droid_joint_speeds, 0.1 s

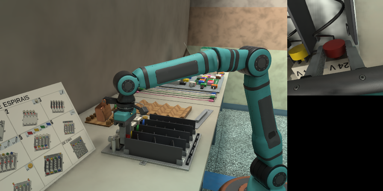R joints -25 14 88 0 78 37, 734 307 906, 0 0 -100, 21 98 0, 38. Base. Camera 543 1214 1348, 13 -95 -27, -99 -14 2

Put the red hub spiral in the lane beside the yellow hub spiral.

[0.00, 0.02, 0.05, 0.00, -0.06, 0.00, 0.74, 0.000, 0.000, 0.00]
